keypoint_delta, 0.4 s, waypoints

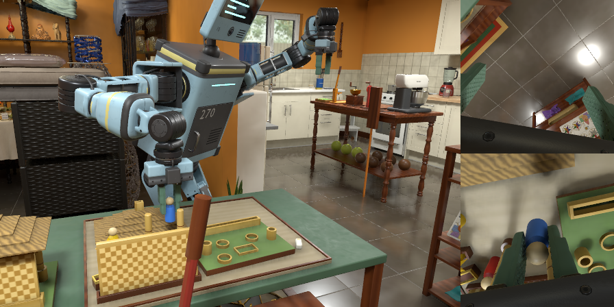R -147 352 817, 0 100 -1, 90 0 44, 24. L 378 20 1456, 0 100 0, 52 0 85, 110. Base. Camera 467, 0 25 97, 100 -2 0

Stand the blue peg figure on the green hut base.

R591498485519499514478499486 L500500500500499500501499499 B500500500
